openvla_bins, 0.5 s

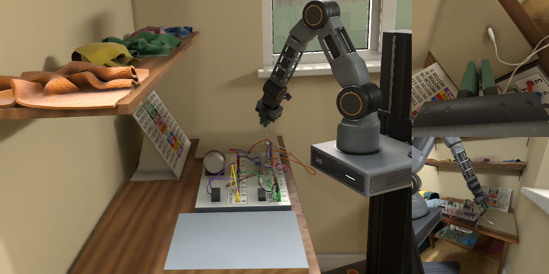R 248 -64 1872, -9 64 77, 74 56 -38, 10. Base. Camera 676, -6 -95 -31

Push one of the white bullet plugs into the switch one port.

134 126 82 82 122 181 0 128 128 128
